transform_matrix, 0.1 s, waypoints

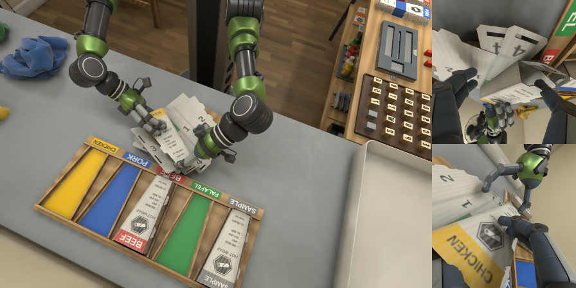R 518 269 82, 5 96 -28, 58 19 79, 40, tips 0 -52 144, 12 -1 140, -12 10 143. L 506 364 64, 6 -56 -83, 99 11 -1, 98, tips 0 62 144, 12 -53 147, -12 -54 147. Base. Camera 721 564 676, -40 -21 -89, -59 80 7
right matrix: -0.812 0.581 0.053 0.518 0.202 0.195 0.960 0.269 0.547 0.790 -0.275 0.082; gripper: 0.040; thumb: 0.000 -0.052 0.144; index: 0.012 -0.001 0.140; middle: -0.012 0.010 0.143
left matrix: -0.098 0.994 0.056 0.506 0.822 0.113 -0.558 0.364 -0.561 -0.009 -0.828 0.064; gripper: 0.098; thumb: 0.000 0.062 0.144; index: 0.012 -0.053 0.147; middle: -0.012 -0.054 0.147
base: 0.000 0.000 0.000

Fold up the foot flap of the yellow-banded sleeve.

right matrix: -0.805 0.590 0.067 0.523 0.220 0.191 0.957 0.283 0.552 0.784 -0.283 0.082; gripper: 0.039; thumb: 0.000 -0.059 0.145; index: 0.012 0.000 0.140; middle: -0.012 -0.004 0.137
left matrix: -0.022 1.000 0.014 0.503 0.827 0.026 -0.562 0.359 -0.563 0.000 -0.827 0.060; gripper: 0.063; thumb: 0.000 0.027 0.146
